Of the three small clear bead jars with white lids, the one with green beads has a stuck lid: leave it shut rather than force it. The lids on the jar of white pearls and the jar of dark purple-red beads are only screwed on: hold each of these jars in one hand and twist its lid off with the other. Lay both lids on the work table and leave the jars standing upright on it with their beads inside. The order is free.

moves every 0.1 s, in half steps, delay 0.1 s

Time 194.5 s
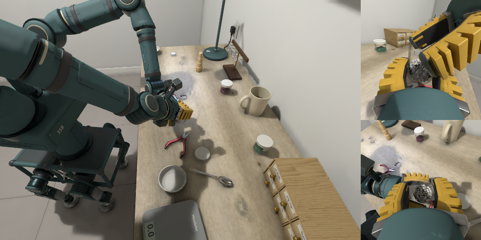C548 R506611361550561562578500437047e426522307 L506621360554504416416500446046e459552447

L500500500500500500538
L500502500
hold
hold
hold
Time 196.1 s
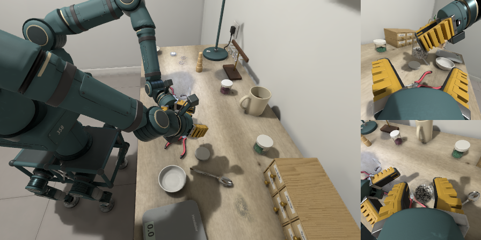C548 R519611342560561552566500425047e428525306 L506621360554504416416500446087e459552447

R553502429500522500500
R554502425499522498500
R554504425499522498500
R554504425500524500500
R555502430500522500500
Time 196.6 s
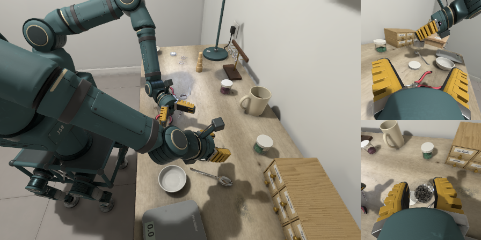C548 R534612321569561539549500413047e433532306 L506621360554504416416500446087e459552447

R556502428500522500500
R554506427500522500500
R553510429498524500500
R548522436498524500500
R538540448500524498500
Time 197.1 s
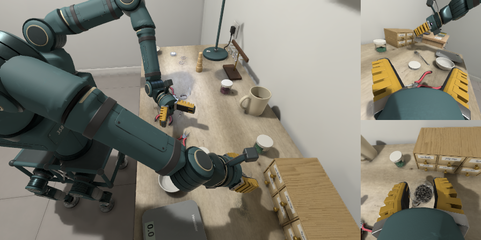C548 R549614301575561523530500405047e441543309 L506621360554504416416500446087e459552447

R529556460500522498500
R519564476500520500500
R509554488500514500500
R503540495500510500500
R501528496
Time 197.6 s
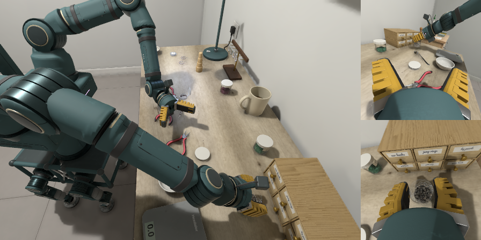C548 R556627292579561510512500401047e446558310 L506621360554504416416500446087e459552447

R500522500
R500512500500500500520
hold
hold
hold
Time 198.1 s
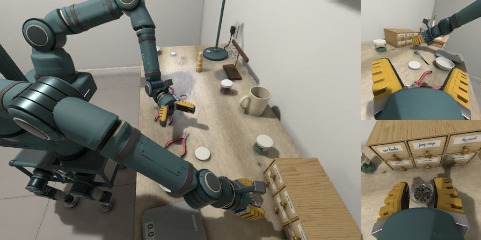C548 R556631292579561508509500400047e447561310 L506621360554504416416500446087e459552447

hold
hold
hold
hold
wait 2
R496492499 L504496507502498500500
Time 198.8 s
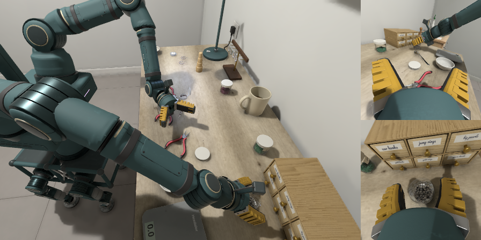C548 R556632292579561508510500400066e447562310 L506621360554504416416500446087e459552447

R490480499 L512492518501496502500
R482462497 L524482533503494505500
R476446498500498498500 L535476548506490508484
R471426501504492493500 L547468566508486508500
R465418509505486489521 L554466578510484509500
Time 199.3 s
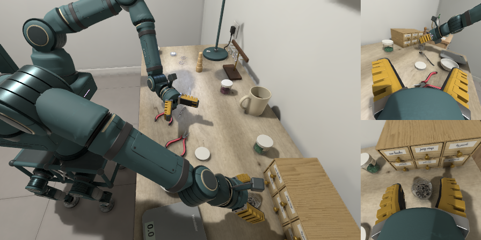C548 R553625292579560508510500401066e444553307 L511618366558508419419499442087e457547451

R457438538508480486500e446444447 L560472586510482511500
R453468570508478484500e446468438 L559482590509482513500
R453490585508480486500 L556494587510484511500
R455498587507482487500 L555500584512484511500
R454500591508482486500 L554506586512484511500
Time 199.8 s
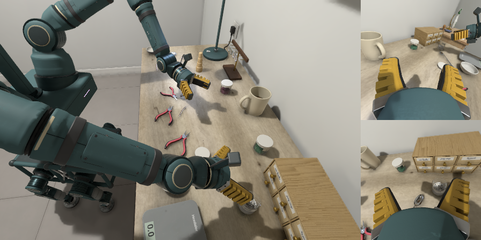C548 R542611304584549525526504404087e430541293 L526612389568521430429497430072e450538459

R453504593508482486500 L556508589510484511500
R452504591508482486500 L557510593510482511500
R452504591508480486500 L555510591510482511500
R451502593508480486500 L558512589512482511500
R453502595508480486500 L560516586512482511500
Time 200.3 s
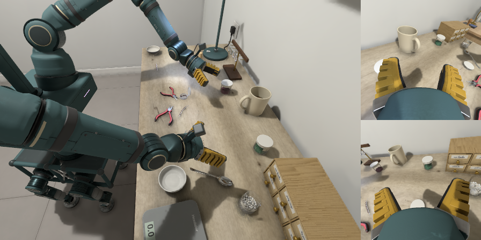C548 R528612329584535542543506410087e428536293 L542614414575535444441497419072e448539465

R451502593508482486500 L555526568510482511500
R452502591507482487500 L547536541508484508500
R453504593508480486500 L534532519507488506500
R456506592508480486500 L518524503505494505500
R458512590508480486500 L507512496
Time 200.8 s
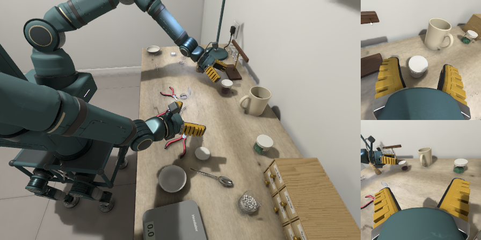C548 R515612355579521558558505419087e431537297 L555621429579546458453500411072e452547465

R462520589508480484500 L503506497
R477534573506482485500
R492542556505484487500 L500502500
R500536533504488491500
R504526516503492495500 L500500500
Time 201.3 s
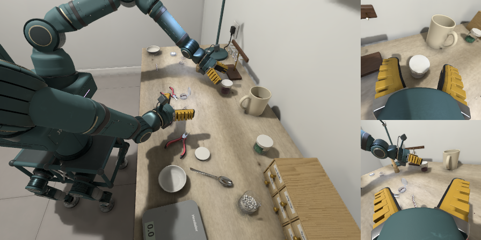C548 R507619376570506572572501430087e440549302 L556623429578547460454500411072e453548464

R503514505
hold
R500500500
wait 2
L504506499
L511514497
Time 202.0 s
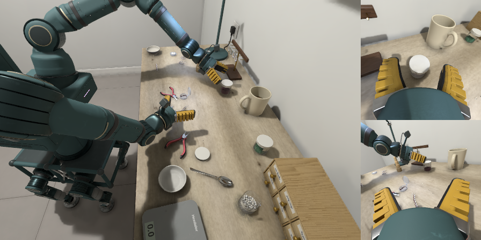C548 R508623378567504574574500433087e442553303 L556623429578547460454500411072e453548464

L521528491
L530538487500498500471
L528536487
L519524490
L509510496
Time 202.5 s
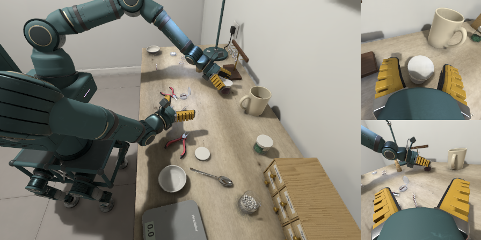C548 R508623378567504574574500433087e442553303 L562631426578547460455500411072e457558461

hold
hold
hold
hold
L500500500500500500492
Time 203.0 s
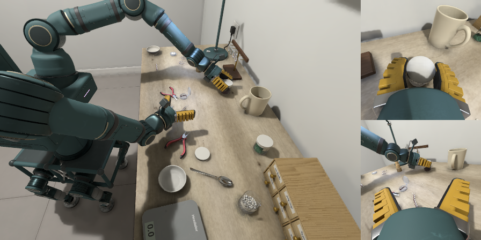C548 R508622378567504574574500433087e442553303 L563632426579547460455500411050e458560460

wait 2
L500490500
L499480498500502500500
R500500500 L488468489500506500500
L475462477500512500500
L454462461500518500500
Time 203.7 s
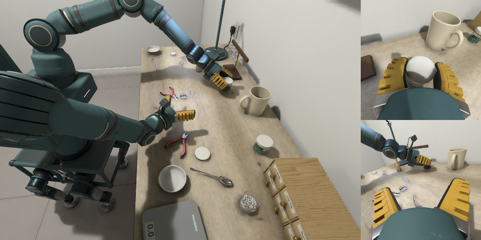C548 R508623378567504574574500433087e442553303 L561627424577547458452500412050e457557461

L435470446500524500500
L429474438500526500500
L426478435500526500500
L422480434500526500500
L424480435500526500500
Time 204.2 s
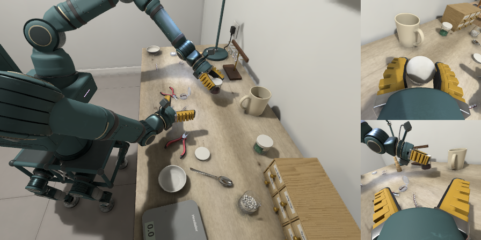C548 R508623378567504574574500433087e442553303 L544619409567547442434501425050e451544463

L424480433500528502500
L426482433500528502500
L426482435498526500500
L429484440500524500500
L436486442500524500500
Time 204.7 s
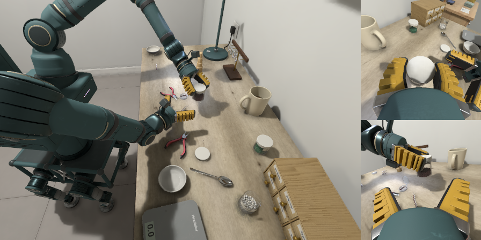C548 R508623378567504574574500433087e442553303 L523614392551547428418500443050e447535462

L442490446500522500500
L452494455500518500500
R500500500500500500460 L457498458500516500500
R500500498500500500460 L469500467500512502500
R500502498500500500460 L482500481500506502500
